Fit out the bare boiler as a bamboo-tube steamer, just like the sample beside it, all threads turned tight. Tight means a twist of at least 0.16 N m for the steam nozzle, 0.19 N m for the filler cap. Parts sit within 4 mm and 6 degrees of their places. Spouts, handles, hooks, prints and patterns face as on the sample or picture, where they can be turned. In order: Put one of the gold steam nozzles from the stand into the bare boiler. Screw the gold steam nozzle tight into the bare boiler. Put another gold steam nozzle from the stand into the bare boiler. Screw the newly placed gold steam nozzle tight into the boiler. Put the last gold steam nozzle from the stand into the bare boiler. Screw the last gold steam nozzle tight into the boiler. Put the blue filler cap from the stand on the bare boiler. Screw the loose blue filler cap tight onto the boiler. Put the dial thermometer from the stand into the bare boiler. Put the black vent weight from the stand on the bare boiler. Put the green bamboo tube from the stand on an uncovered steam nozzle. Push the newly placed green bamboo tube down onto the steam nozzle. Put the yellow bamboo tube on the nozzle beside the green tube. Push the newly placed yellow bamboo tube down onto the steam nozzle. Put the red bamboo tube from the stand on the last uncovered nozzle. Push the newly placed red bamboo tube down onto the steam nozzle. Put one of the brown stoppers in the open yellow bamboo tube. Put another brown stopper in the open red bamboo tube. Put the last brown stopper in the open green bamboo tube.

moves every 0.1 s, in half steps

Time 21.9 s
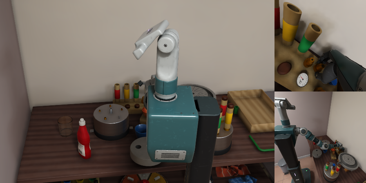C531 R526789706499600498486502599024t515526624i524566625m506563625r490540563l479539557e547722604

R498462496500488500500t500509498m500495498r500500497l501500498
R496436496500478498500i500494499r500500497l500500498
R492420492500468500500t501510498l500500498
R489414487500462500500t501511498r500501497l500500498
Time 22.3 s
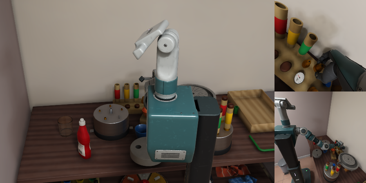C531 R525779706500600498473502596023t515526624i524565625m506563625r490540560l479539554e552719604

R485420483500460500500t501513497i499493498m500494498l500501498
R477428481500460500500t501514496
R471434477500460500500r499501498l500501499
R465442470500458500500m499494498l500501499
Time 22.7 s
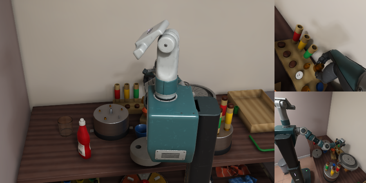C531 R521764702500600498447502585023t515527624i524565625m507563625r490541557l479540552e557715604

R460450466500458500500r500501499
R454458462500460500500
R448464458500460502500t502513497i498492498r500502499l500501499
R444472451498460502500
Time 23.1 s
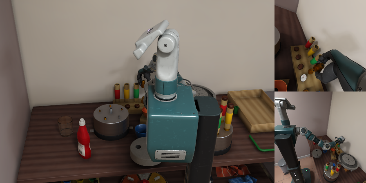C531 R513756696500600499425501567022t515527624i524565625m506562625r490542556l478541551e558714605

R438480447498460500500
R433488445500460500500
R429494441500460500500
R427498437500460500500
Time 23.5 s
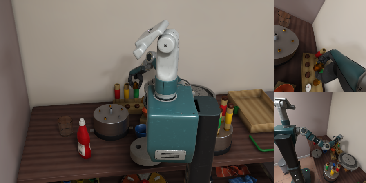C531 R500753685501600499410501543023t515527624i523565625m506562625r490543556l478542551e557715605

R423500436498460500500
R423500436498460502500
R423500436500460502500
R425500434500458500500
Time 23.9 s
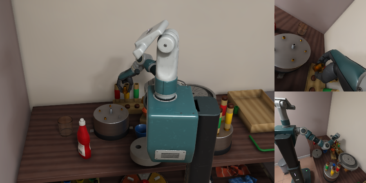C531 R485753673501600498401501516023t515527624i523565625m506562625r490543556l478542551e553716605

R423498436500458500500e471492519
R423498436498460500500e467488520
R425500436498460500500
R425500436500460502500
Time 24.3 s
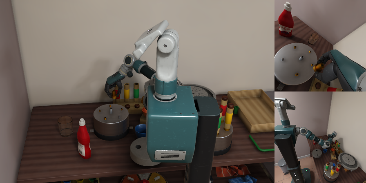C531 R469753661501600498401501488023t515527624i523565625m506562625r490543556l478542551e547715609

R425500436500460502500
R429504439500460500500
R436516445500460500500
R454530460500468500500
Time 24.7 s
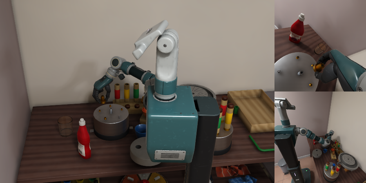C531 R455755649502600499408501460023t515527624i523565625m506562625r490543556l478542551e538713612

R477538477498478502500
R494532492
R502516496500496502500t500514497
hold
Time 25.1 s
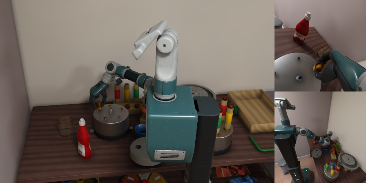C531 R451761647501600498413500451023t515527624i523565625m506562625r490543556l478542551e534714612

hold
hold
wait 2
R504498498
hold
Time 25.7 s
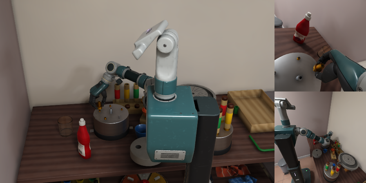C531 R451761646501600499413500451022t514527624i523565625m506562625r490543556l478542551e535714612

R504498498
hold
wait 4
R502506498
R502514500
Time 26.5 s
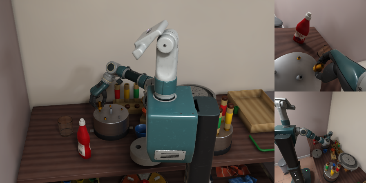C531 R452761647501600499413500451022t514527624i523565625m506562625r490543556l478542551e535715612

R502520500
R502516498
R502514496
R502510496
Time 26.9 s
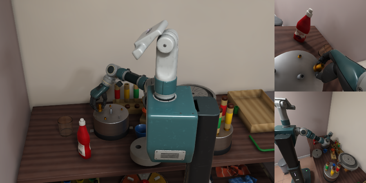C531 R452765647501600498413500451022t514527624i523565625m506562625r490543556l478542551e534716611

R502506498
hold
hold
R504498498500538500500t502515496i499491497m500493497
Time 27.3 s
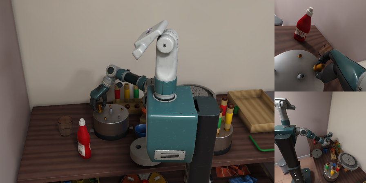C531 R452766647501600498413500451022t514527624i523565625m506563625r490543556l478542551e534716611

R504498498500578500500t503517495i499490497m500492497
R506496498502602500500
R506496498502606500500
R504496496500606502500
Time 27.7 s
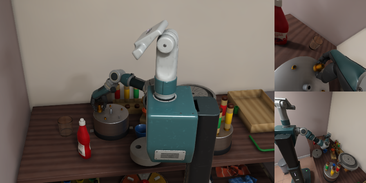C531 R452767647502600498400502510022t514527624i524566625m506563625r490543556l478542551e545722605

R504496496500608502500
R504498496500610500500
R502498496502616500500
R502498496502618498500
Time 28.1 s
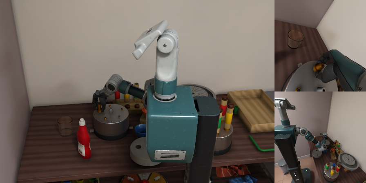C531 R453767647500600498434502575022t515527624i524566625m506562625r490543556l478542551e544731597

R502498496500620498500
R502498496500620498500
R502498496500622498500
R500498496500614498500
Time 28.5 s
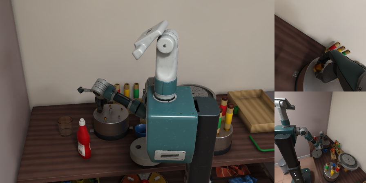C531 R453767646500600498511502599022t515527624i524565625m506562625r490543556l478542551e524740590

R500498496500602498500m500493497
R500498496500572498500t502508498i499496499m500497499
R502498498500536498500t501500500i500501500m500501500
R502498498500512498500t501499500
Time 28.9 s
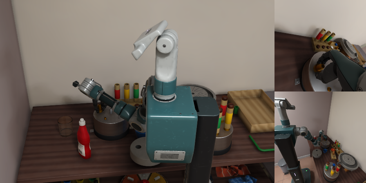C531 R452767646500600499558501581024t513525624i524565625m506562625r490543556l478542551e508741587

Rt501499500i500502500m500502500
R500498498500476500500t501499500i500503500m500502500
R500496500500438500500t501498500i500504500m500503500e563500517
R500496500500406500500t501494500i500507500m500510500r500499502l500499501
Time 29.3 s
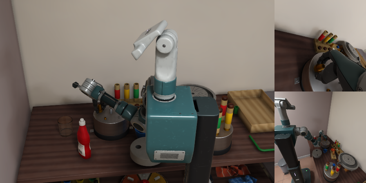C531 R452767646501600499544501590029t514523624i524568625m506565625r490543556l478542551e513741588

R500496500500390500500t501495500m500511500r500498506l501498505
R500496498500384500500t500498500m500507500r500498504l500498504e613476529
R500496498500382500500r500497504l501499506
R500496498500382502500m500499500r500498504
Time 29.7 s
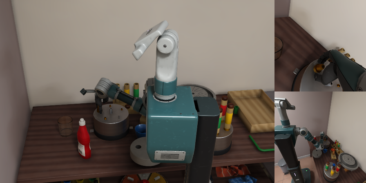C531 R452767647502600499468502595040t515520624i524574625m506575625r490541561l478540555e535737593

R500498498500382502500l501499504
R500496498500384502500l500500502
R500496498500388502500r500500502
R500496500500392502500r500501501l500500501e504442546
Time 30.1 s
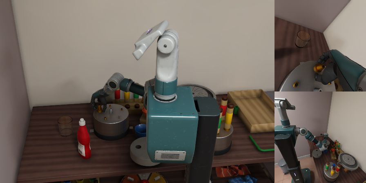C531 R452766647502600499410502543039t515520624i524574625m506574625r490539564l478539559e547724602

R500498500498394502500r500501501
R498498498498392500500r500501501
R498498496500388500500
R500498496500386502500
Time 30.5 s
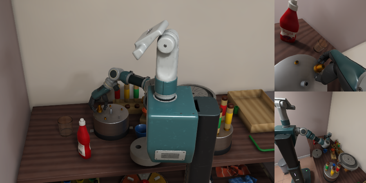C531 R452766646502600499405501470039t515520624i524574625m506574625r490540566l479539560e540715610

R500498496500390502500
R500498496500396500500t500502500i500498500m500498500
R502496496500402500500t500505500i500495500m500495500
R504496496500412500500
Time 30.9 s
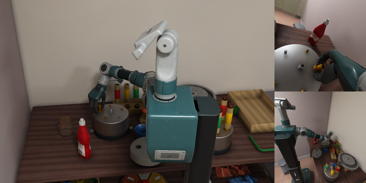C531 R451766646501600499449499414036t515522624i524572625m506572625r490540566l479539560e520708616

R504496496500442500500t500504500i500495500m500495500
R504496496500474500500t500504500i500495500m500495500
Rt500499500i500495500m500495500
Ri499500500m500495500
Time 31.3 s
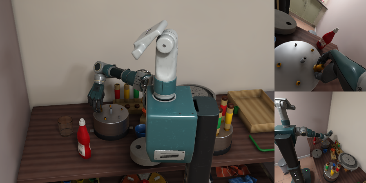C531 R451766646500600498474498404027t515525625i524567626m506566626r490540566l479539560e512706616

Rt501504499i499498499m500499499
R502500496500518500500t501512498i499495499m500496498r500500498l500500498
R502502496500550500500t501515496i499493498m500495497r500500497l501500497
R504500496500580500500t501514497m500495498
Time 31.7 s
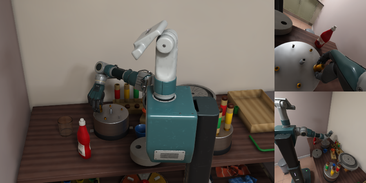C531 R451766646501600498460499408024t514526624i524566625m506564624r490540564l479539558e516707616

R504500496500596500500t502515496i499492498m500495498r500500497l501501497e601528489
R504498496500602500500t504516496m500494498r500500497
R504498496500610500500t505517496i499491498m500493498l501500498
R504498498502614502500r500500497l500500498
